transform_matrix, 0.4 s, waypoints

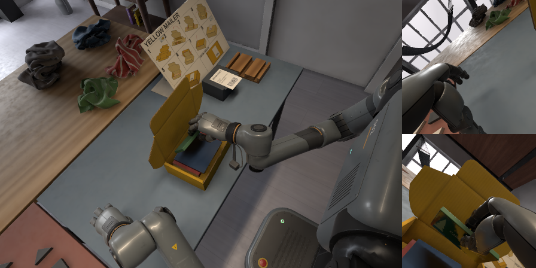R 538 -3 140, 62 4 -78, 78 6 62, 6, tips 17 33 124, 24 57 125, 6 55 125, -13 53 121. L 556 340 113, 14 1 -99, -99 0 -14, 96, tips 17 17 120, 30 -110 121, 6 -111 123, -18 -111 119. Base. Camera 230 311 794, 37 -41 -83, -83 -55 -10
right matrix: -0.072 0.779 0.623 0.538 0.997 0.058 0.043 -0.003 -0.003 0.625 -0.781 0.140; gripper: 0.006; thumb: 0.017 0.033 0.124; index: 0.024 0.057 0.125; middle: 0.006 0.055 0.125; ring: -0.013 0.053 0.121
left matrix: 0.006 -0.991 0.137 0.556 -1.000 -0.004 0.013 0.340 -0.012 -0.137 -0.990 0.113; gripper: 0.096; thumb: 0.017 0.017 0.120; index: 0.030 -0.110 0.121; middle: 0.006 -0.111 0.123; ring: -0.018 -0.111 0.119
base: 0.000 0.000 0.000

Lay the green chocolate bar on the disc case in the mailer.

right matrix: -0.025 0.592 0.806 0.535 0.999 0.048 -0.004 -0.003 -0.041 0.805 -0.592 0.092; gripper: 0.000; thumb: 0.018 0.046 0.120; index: 0.024 0.051 0.123; middle: 0.006 0.053 0.124; ring: -0.013 0.050 0.120
left middle: 0.006 -0.111 0.122
